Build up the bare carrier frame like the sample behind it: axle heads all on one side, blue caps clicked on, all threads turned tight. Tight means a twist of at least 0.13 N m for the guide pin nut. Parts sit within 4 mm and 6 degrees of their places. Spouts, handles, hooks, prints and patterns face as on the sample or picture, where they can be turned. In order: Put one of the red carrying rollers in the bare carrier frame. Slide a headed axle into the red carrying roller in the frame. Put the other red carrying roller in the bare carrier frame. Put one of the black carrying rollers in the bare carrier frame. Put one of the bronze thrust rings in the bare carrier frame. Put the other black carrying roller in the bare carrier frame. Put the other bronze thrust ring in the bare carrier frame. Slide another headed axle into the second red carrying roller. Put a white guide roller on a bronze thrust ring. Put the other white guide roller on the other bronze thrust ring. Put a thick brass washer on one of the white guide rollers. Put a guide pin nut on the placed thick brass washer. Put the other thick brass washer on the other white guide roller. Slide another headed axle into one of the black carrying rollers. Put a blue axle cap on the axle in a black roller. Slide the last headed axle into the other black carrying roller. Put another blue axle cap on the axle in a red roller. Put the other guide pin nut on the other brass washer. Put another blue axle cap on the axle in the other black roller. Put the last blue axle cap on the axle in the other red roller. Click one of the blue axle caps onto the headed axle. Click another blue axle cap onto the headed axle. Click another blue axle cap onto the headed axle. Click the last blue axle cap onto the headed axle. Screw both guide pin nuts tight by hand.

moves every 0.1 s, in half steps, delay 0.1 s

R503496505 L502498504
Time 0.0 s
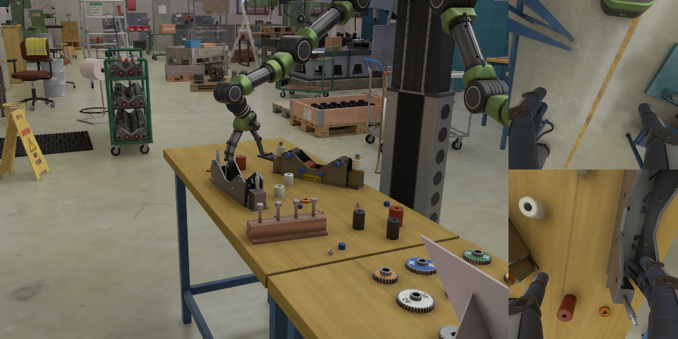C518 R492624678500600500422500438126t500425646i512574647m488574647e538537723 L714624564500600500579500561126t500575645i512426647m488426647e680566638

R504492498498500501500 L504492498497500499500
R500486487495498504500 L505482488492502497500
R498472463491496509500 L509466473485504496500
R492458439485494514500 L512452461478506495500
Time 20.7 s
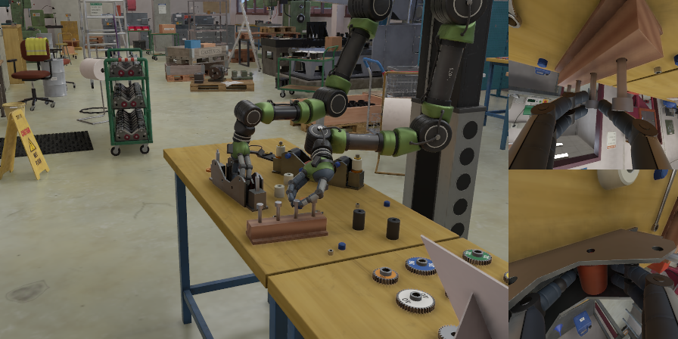C518 R488640644500584445539450423049t500466645i512533647m488533647e570582705 L530626571444554437575500433013t500515646i512485647m488485647e634591622

Lt500485493i500511495m500511495
Lt500487495i500511496
R504492503 Lt500488495m500511496
R503478505
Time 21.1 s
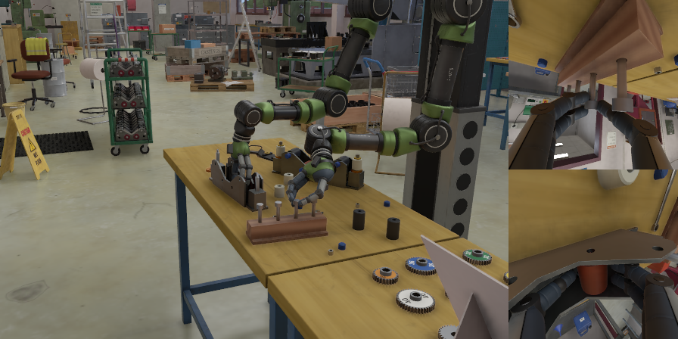C518 R488640644500584445539450423049t500466645i512533647m488533647e570582705 L530626570444554437575500433010t500513644i512486646m488486646e634591622

R503460512
R502442517
R501438520
R502446517
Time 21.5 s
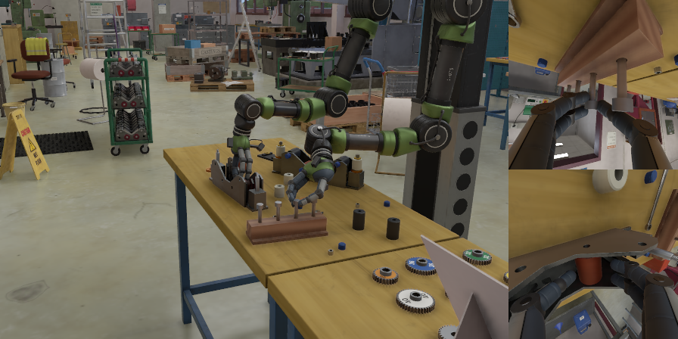C518 R489633645500584445539450423049t500466645i512533647m488533647e570583706 L530626570444554437575500433010t500513644i512486646m488486646e634591622

R502462513
hold
R502490504 L501492502
L501482502
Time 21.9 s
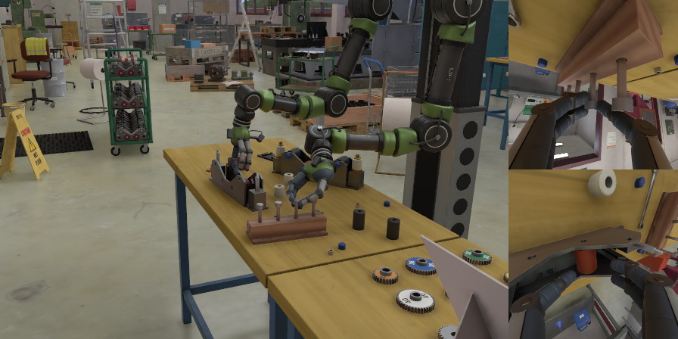C518 R488628647500584445539450423049t500466645i512533647m488533647e570583706 L530626570444554437575500433010t500513644i512486646m488486646e634591622

L501468502
R503498501 L504454503
L504444503
L504440503
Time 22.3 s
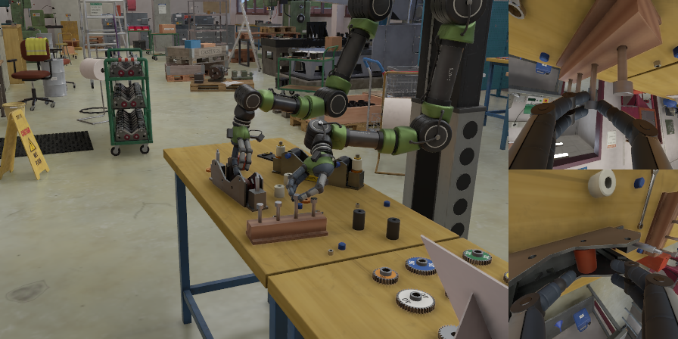C518 R488627647500584445539450423049t500466645i512533647m488533647e570583706 L530621571444554437575500433010t500513644i512486646m488486646e634591622

L504444503
L503456501
L503470501
hold
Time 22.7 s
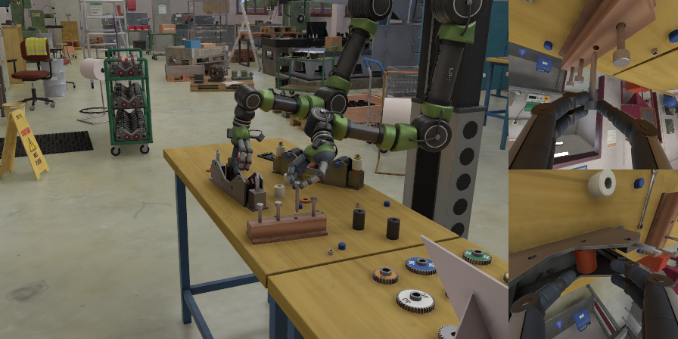C518 R488627647500584445539450423049t500466645i512533647m488533647e570583706 L530613571444554437575500433009t500513644i512487646m488486646e634591622

hold
hold
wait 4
R504492503497502499500t500494500i500506500m500506500 L504496507503498505500
R506484504494508496500 L504494513507494510500
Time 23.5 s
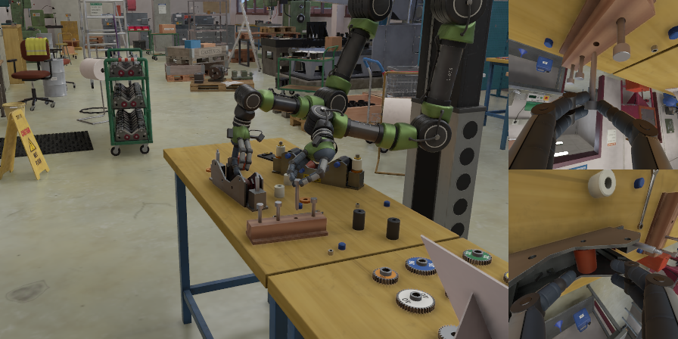C518 R488627647500584445539450423049t500466645i512533647m488533647e570583706 L530612571444554437575500433009t500513644i512487646m488486646e634591622

R511472508487516491500 L506490526515490517500
R516464514478524486500 L507490537522486523500
R519464526473530482500 L510494547528484529500
R519466535470532479500 L510502553531482532500
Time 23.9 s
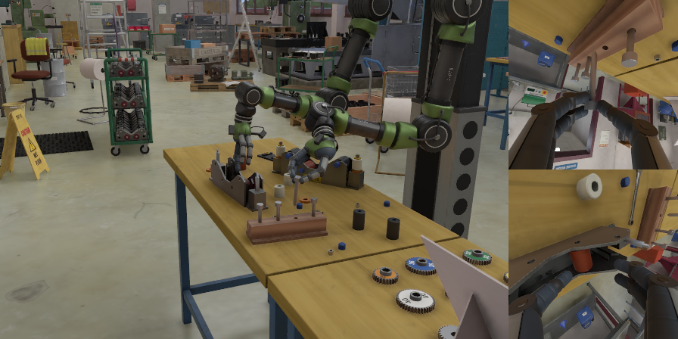C518 R490623648499579439529442424060t500461645i512538647m488538647e571584708 L531611575442554439578513438009t500513644i512487646m488486646e634591623

R518474542469534477500 L511512555531480532500t500489496i500511496
R517480548469534477500 L511518555533480531500
R516488550471534477500 L511524555533480531500
R510492553471534477500 L510528557533480531500
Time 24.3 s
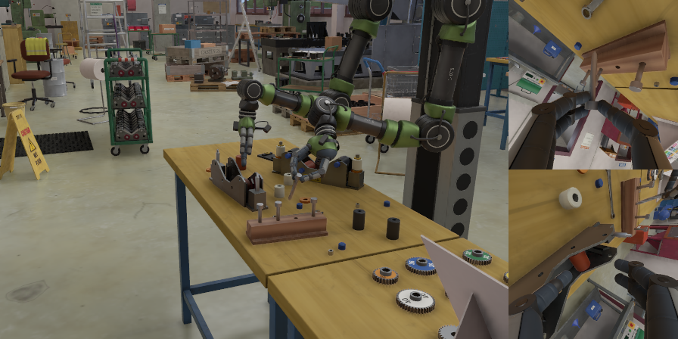C518 R493619655495568427507427432060t500461645i512538647m488538647e575586714 L532613584439554442579537451009t500513644i512487646m488486646e637592623

R508500556471534477500 L510530557533478531500
R504504558471534477500 L511530559533478531500
R500510560471534477500 L509530560533476531500
R499510561472534478500 L509530563534476528500
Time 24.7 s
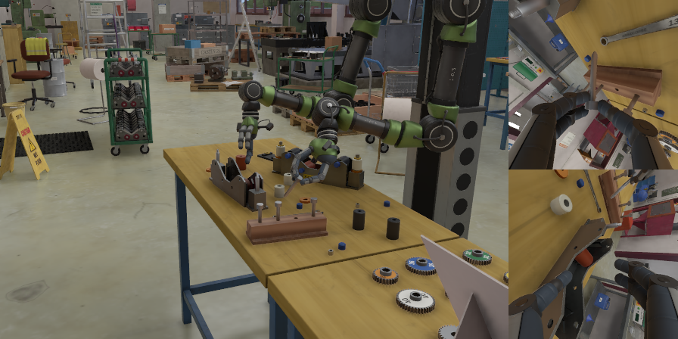C518 R493618664488556418484417446060t500461645i512538647m488538647e580588719 L533617593437553444576558470009t500513645i512487646m488486646e640592623

R499514561472534478500 L509530564534476528500
R499514561472534478500 L508528565533476526500
R497514562471534477500 L508526565533474526500
R497514562472536476500 L506524566533472526500
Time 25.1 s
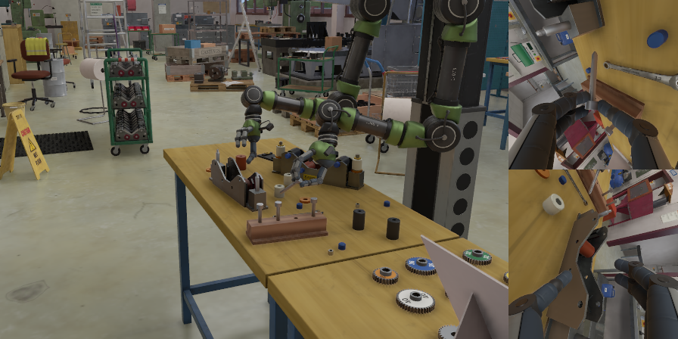C518 R492621674478544413465413465060t500461645i512538647m488538647e584590724 L534622604436553445568573492009t500513645i512487646m488486646e642592623

R497514562472536476500 L505522569533472526500
R499514561473536477500 L505520569533470526500
R499512561472534478500 L503516570532470524500
R501512562472534478500 L500514569531470523500
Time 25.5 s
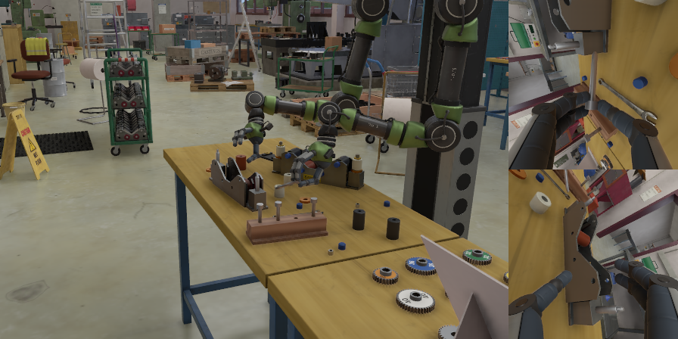C518 R491623684465534413448415487060t500461645i512538647m488538647e587590727 L534626615437554444555582516009t500513645i512487646m488486646e643592623

R503512561472534478500 L498510568531470523500
R505510560472536476500 L495510567531468523500
R507510559472534476500 L492506566531468523500
R509508558472534476500 L490504565532466520500
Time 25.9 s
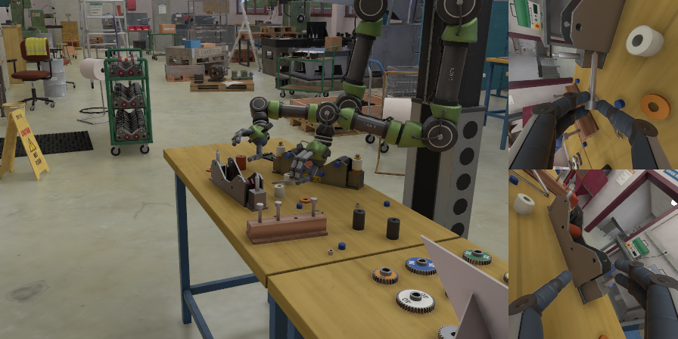C518 R491625694452526416437423512060t500461645i512538647m488538647e591591728 L534628626440556443540583539009t500513645i512487646m488486646e642592624

R510508557472534478500 L490502565531466518500
R514508556471536477500 L487502564531466518500
R516508555471536477500 L487500564529464519500
R518506554472534476500 L486500563531464518500
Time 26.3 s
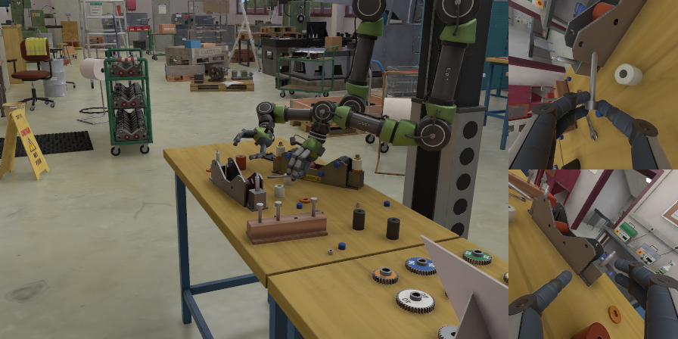C518 R492626703440520423432436536060t500461645i512538647m488538647e596591729 L532629637445560442521578559009t500513645i512487646m488486646e638592626

R520506555472534476500 L487502560530464516500
R520506555472534476500 L485502556530464516500
R519508553472534476500 L484506553530464516500
R518508551472532476500 L481508552532464515500
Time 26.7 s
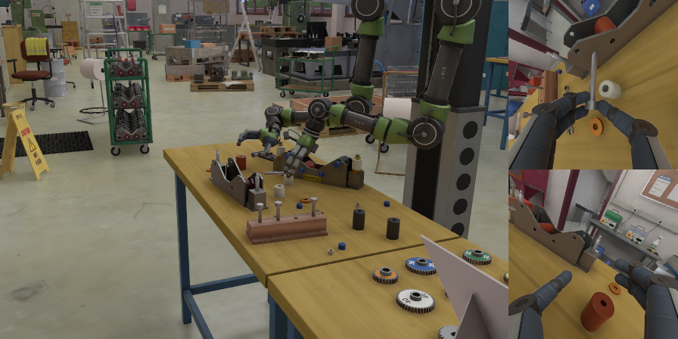C518 R495627713428518433434453558060t500461645i512538647m488538647e601592728 L529630647451565441500567574009t500513645i512487646m488486646e634591628

R518512547472530474500 L480512550531464514500
R518516540470530475500 L478516546531464514500
R514522533469530473500 L480524541531464514500
R511528523469530473500 L479530535531464514500
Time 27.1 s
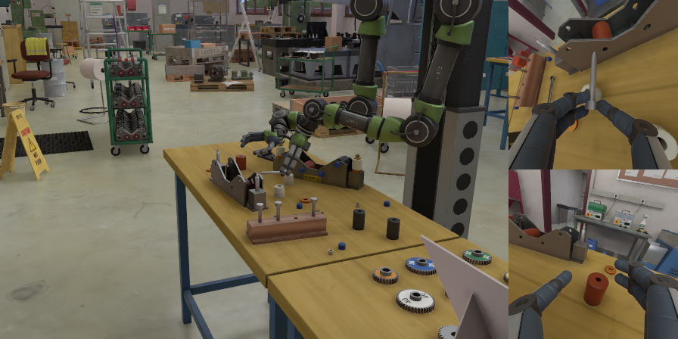C518 R497630721420519443440473575060t500461645i512538647m488538647e604592727 L525632655458571444479553582009t500513645i512487646m488486646e629590631

R511530513472526474500 L483536529529468513500
R508530503475522477500 L485538519526472512500
R504524498480516483500 L486530507518482509500
R503518496488510488500 L486518498510490506500
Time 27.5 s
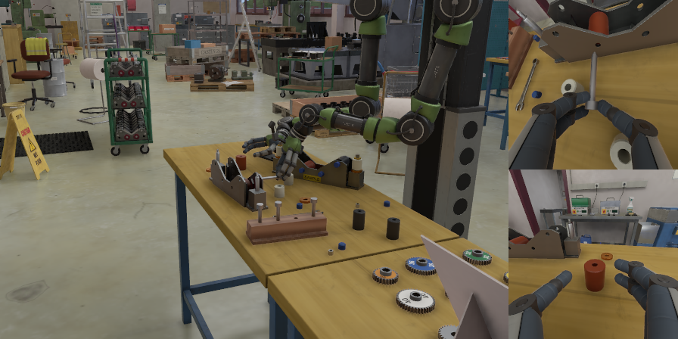C518 R498635723416523452449494586060t500461645i512538647m488538647e607592725 L522638660463577448461538584009t500513645i512487646m488486646e626590633

R503510496493506495500 L488506495
hold
hold
hold
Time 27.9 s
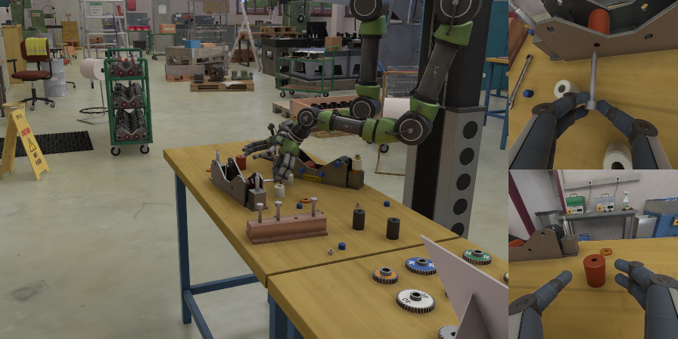C518 R498637723415524454452500588060t500461645i512538647m488538647e607592725 L520640659463578449458535584009t500513645i512487646m488486646e625589633

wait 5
R503496496
hold
hold
hold
hold
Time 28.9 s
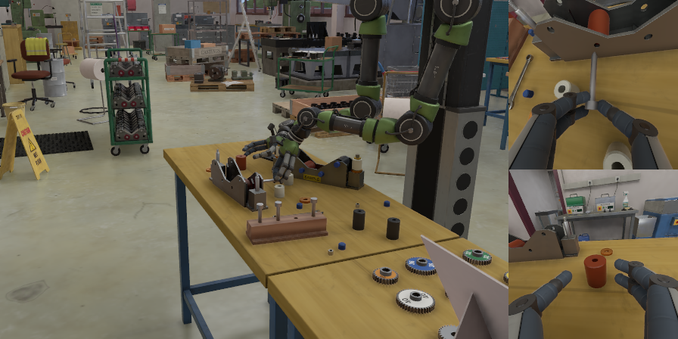C518 R498637723415524454452500588060t500461645i512538647m488538647e608592725 L520640659463578449458535584009t500513645i512487646m488486646e625589633

R491508495 L499498498502500499500
R480518492 L496498497503500496500
R469530486 L493498495
R463536483 L490498494504500494500
R467534483 L488498493504500494500
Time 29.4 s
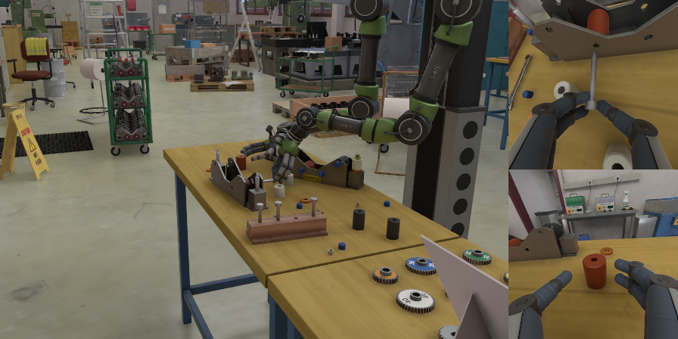C518 R495639722415524454452500588060t500461645i512538647m488538647e605592726 L519640659464579450459534584009t500513645i512487646m488486646e624589633

R475526486 L488498493504500494500
R486514489 L488498493502500495500
L489498492503500496500
L487498491
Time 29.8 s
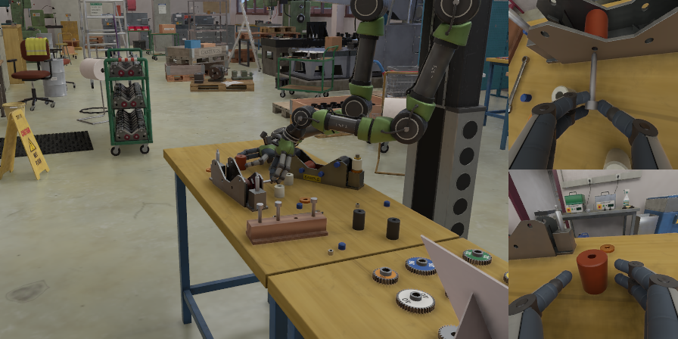C518 R490644719415524454452500588060t500461645i512538647m488538647e600592729 L517640658466581451460534585009t500513645i512487646m488486646e621589634

L487500491
L484500490
L481500489
L478498486
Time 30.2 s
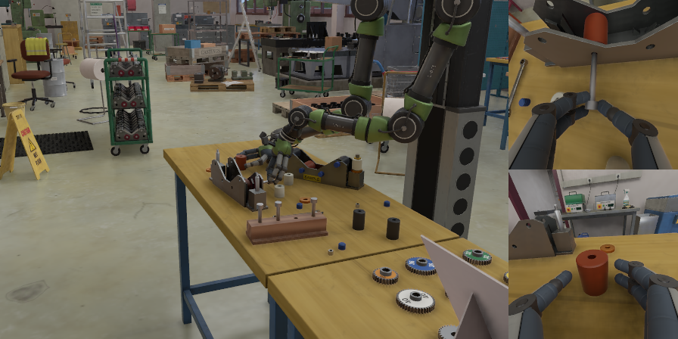C518 R490644719415524454452500588060t500461645i512538647m488538647e599592729 L515640657467581452460534585009t500513645i512487646m488486646e619588634

L472496485
L466496481
L461496479
L460496477
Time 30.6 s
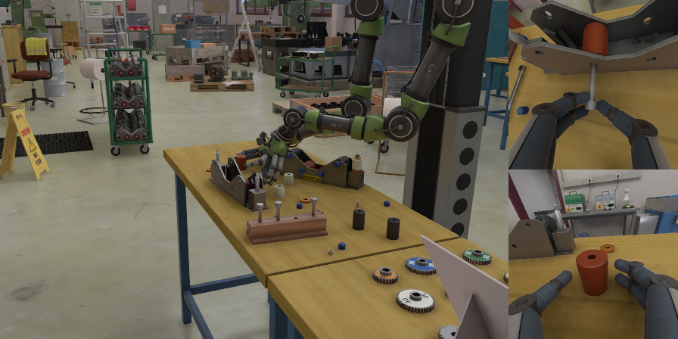C518 R490644719415524454452500588060t500461645i512538647m488538647e599592729 L510640654467582452460534585009t500513645i512487646m488486646e616587634

L461496479
L469496482
L478496486
hold
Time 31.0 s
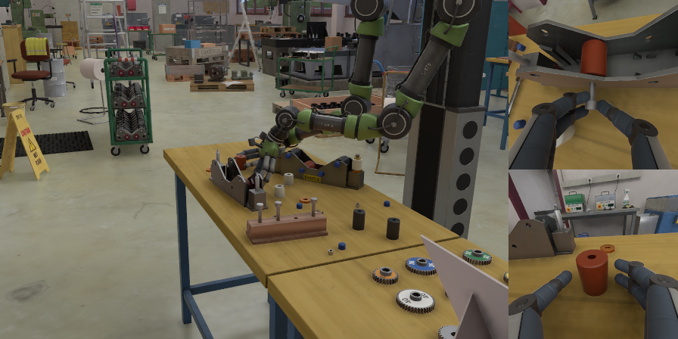C518 R490644719415524454452500588060t500461645i512538647m488538647e599592729 L503640651468582452460534585009t500513645i512487646m488486646e610585635

L496496495
hold
hold
hold
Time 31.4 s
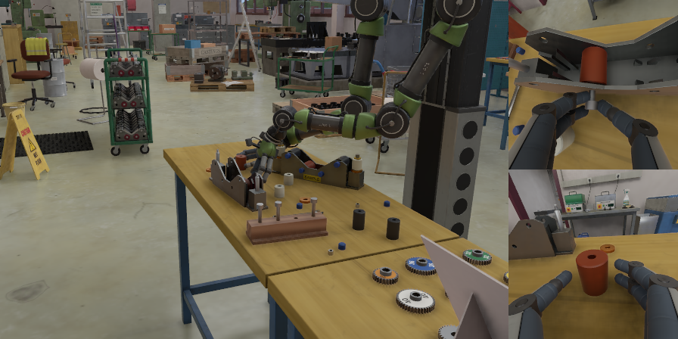C518 R490644719415524454452500588060t500461645i512538647m488538647e599592729 L501640650467582452460534585009t500513645i512487646m488486646e609584635

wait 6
Rt500505500i500495500m500495500 Lt500494498i500505498m500506498
L504498498t500500499i500501500m500501500
Rt500505500i500495500m500495500 Lt500501500i500498500m500498500
Rt500505500i500495500m500495500 Lt500502500i500497500m500497500
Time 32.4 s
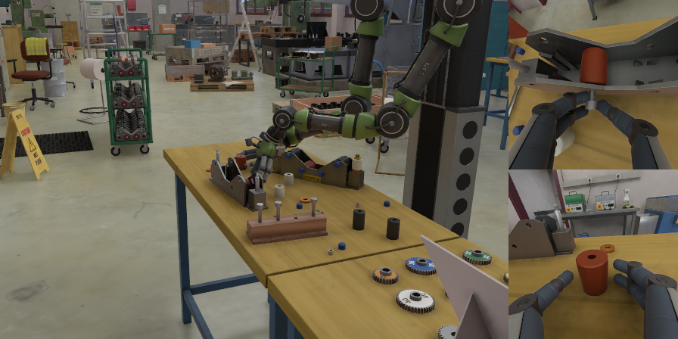C518 R490644719415524454452500588054t500464645i512535647m488535647e599592729 L501640650467582452460534585011t500514645i512487646m488486646e609584635

Rt500505500i500495500m500495500 Lt500503500i500496500m500496500
Rt500505500i500495500m500495500
Rt500505500i500495500m500495500 Lt500502500
Rt500505500i500495500m500495500 Lt500502500i500498500
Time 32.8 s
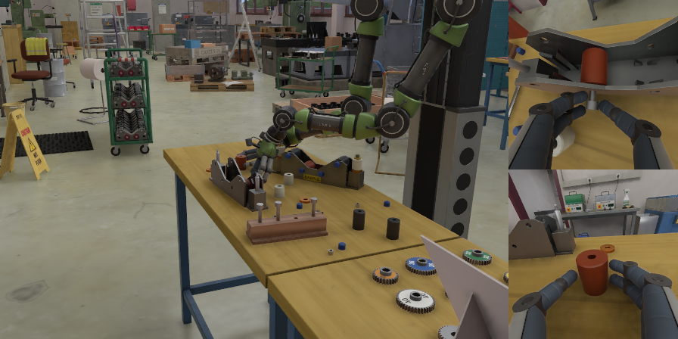C518 R490644719415524454452500588044t500469645i512530647m488530647e599592729 L501640650467581452460534585018t500517645i512483647m488482646e609584635

Rt500505500i500495500m500495500 Li500498500
Rt500499500i500499500m500495500 Lt500502500m500499500
Rt500504499i500496499m500497499
Rt500513496i500490497m500491497
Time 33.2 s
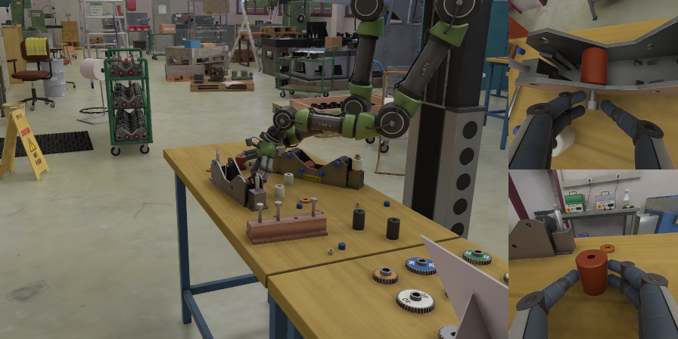C518 R490644719415524454452500588038t500471646i512527647m488526647e599592729 L502640650467581452460534585021t500520645i512481647m488481646e609584635

Rt500521493i500485496m500486496
Rt500522492i500483495m500484495
L507498501
Ri500482495 L516498505
L524498508
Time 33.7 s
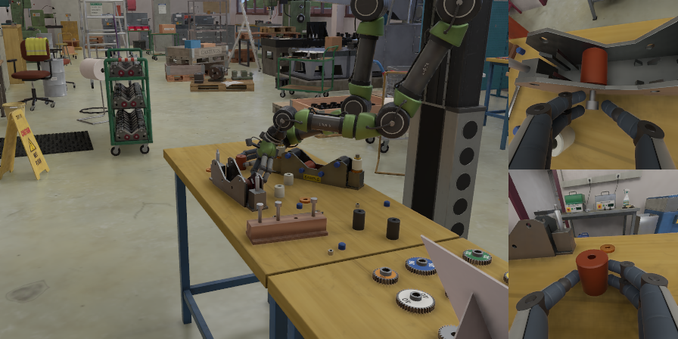C518 R490644719415524454452500588034t500474644i512527647m488525646e599592729 L502640650467581452460534585022t500520645i512481647m488481646e609584635

L531496509
L530494503
L526492489
L519488480
